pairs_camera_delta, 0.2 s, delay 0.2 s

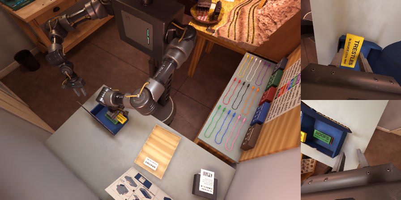R -478 -42 1073, 12 71 69, -99 4 13, 36. L -216 112 1051, 3 48 88, -63 69 -36, 45. Base. Camera 1088, -3 -48 -88

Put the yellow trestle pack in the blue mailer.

R: position x=+0 y=+0 z=+0 | L: position x=-48 y=-10 z=+10 rotation rx=-0.2 ry=-0.3 rz=+0.1 grip=-6 | base forward=+0 left=+0 turn_left=+0.0
